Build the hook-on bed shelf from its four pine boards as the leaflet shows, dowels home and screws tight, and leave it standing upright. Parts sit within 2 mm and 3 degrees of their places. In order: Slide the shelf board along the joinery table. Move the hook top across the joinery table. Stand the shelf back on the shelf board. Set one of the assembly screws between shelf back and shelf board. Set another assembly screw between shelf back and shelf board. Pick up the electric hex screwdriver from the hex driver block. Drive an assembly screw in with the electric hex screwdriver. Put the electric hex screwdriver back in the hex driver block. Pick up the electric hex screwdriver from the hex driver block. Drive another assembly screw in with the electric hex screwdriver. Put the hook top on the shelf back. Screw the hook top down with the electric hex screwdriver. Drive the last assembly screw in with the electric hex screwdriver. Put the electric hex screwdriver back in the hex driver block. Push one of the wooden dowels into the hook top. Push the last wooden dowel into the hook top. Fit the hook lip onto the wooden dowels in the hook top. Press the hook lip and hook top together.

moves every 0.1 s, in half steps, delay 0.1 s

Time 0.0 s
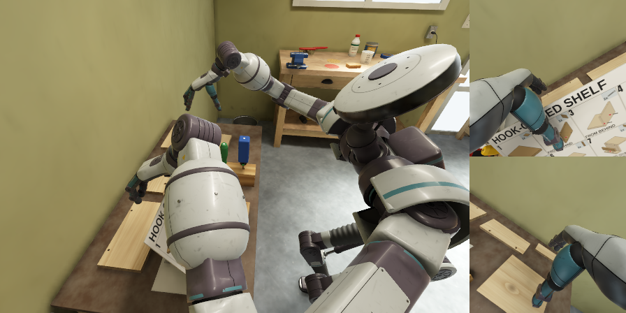C538 R464622489500600500400500507119t521486652i530630654m506630655e568631543 L450625358500600500600500494119t522514652i530370654m506370654e508608252

hold
R500496500 L500496500
R500488500e502486502 L500488500e497510506
R500478500e506474501 L502478500e495512512
R502468500e506464501 L502468500e495504512
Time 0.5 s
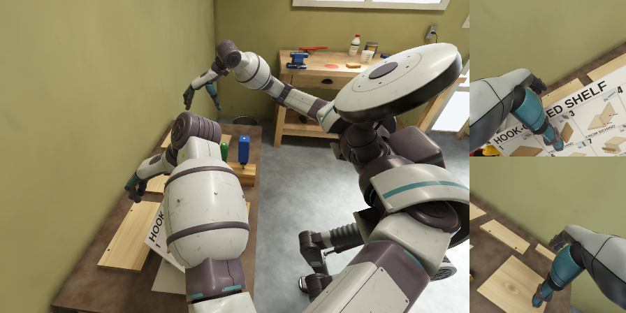C538 R464620489500600500400500507119t521486652i530630654m506630655e568630543 L450623358500600500600500494119t522514652i530370654m506370654e508608252

R502460500e504462500 L500460500e495494514
R502452500e502456498 L500454500e495488516
R500444500500500502500e500450498 L500444500e497478516
R500450500e502452498 L500450500500500502500e499474512
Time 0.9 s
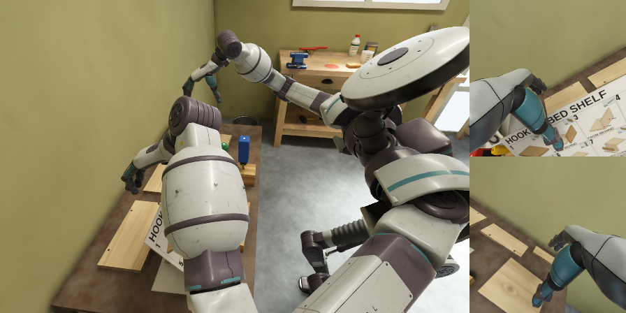C538 R465609489500600500400500506119t521486652i530630654m506630655e568618543 L450612358500600500600500494119t522514652i530370654m506370654e506606256

R500454500e502454498 L500454500e499472510
R500460500e502458498 L500462500e501474510
R500458500e502458498 L500460502e501472510
R500458500e504454500 L500456500e501468508
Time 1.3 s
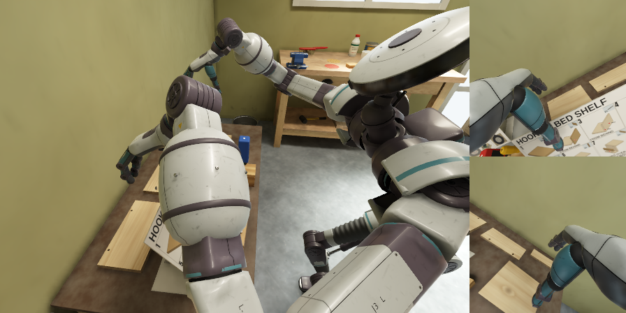C538 R465601489500600500400500506119t521486652i530630654m506630655e569611543 L450604358499600500600501494119t522514652i530370654m506370654e507602257

R500458500e502458500 L500456500e501470508
R500460500e502460498 L500462500e501472508
R500456500e502458498 L500458500e501470510
R500456500e504456500 L500456500e503468508
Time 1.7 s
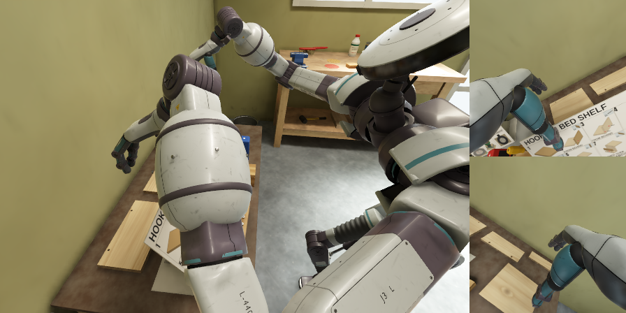C538 R465592489500600500400500506119t521486652i530630654m506630655e569602542 L450595358499600500600501494119t522514652i530370654m506370654e507596259

R500458500e506456499 L500458500e503466506
R500460500e506458499 L500460500e505468506
R500458500e506454499 L502458500e505466506
R500454500e506454499 L500454500e505464508
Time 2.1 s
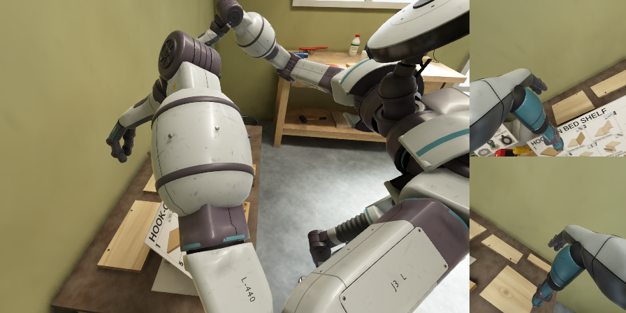C538 R465582489500600500400500506119t521486652i530630654m506630655e570590542 L450584358499600500600501494119t522514652i530370654m506370654e508587261

R502456500e506454499 L500456500e505464508
R502460500e508456499 L500460500e507466505
R500462500e510456499 L502464500e508468505
R500456500500500502500e508452497 L502456500e509464507
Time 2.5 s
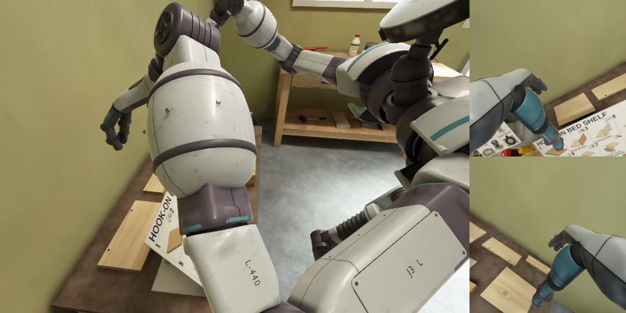C538 R465573489500600500400500506119t521486652i530630654m506630655e571581541 L450576358499600500600501494119t522514652i530370654m506370654e509580262

R500456500e510452497 L500456500e509464509
R500462500e510452497 L500462500e511468509
R500464500e510452497 L500464500e513470509
R500470500e512454495 L498470500e515472509
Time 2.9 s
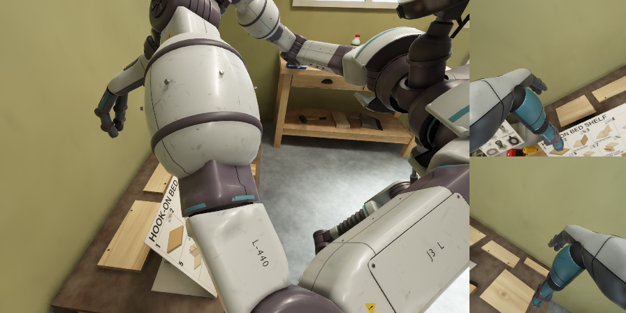C538 R465564489499600500400499507119t521486652i530630654m506630655e573570541 L450567358499600500600501494119t522514652i530370654m506370654e511572264

R498478500500500498500e516456497 L498480500e519476508
Re512468497 L498492500e515490509
R496502500 L498504500500500498500e507508509
R498510500500500498500 L498510500e499514508
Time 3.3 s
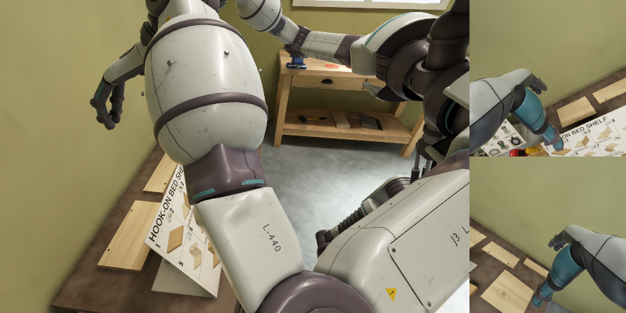C538 R465561489500600500400500507119t521486652i530630654m506630655e575564540 L450564358500600500600500494119t522514652i530370654m506370654e514569265

hold
hold
hold
hold
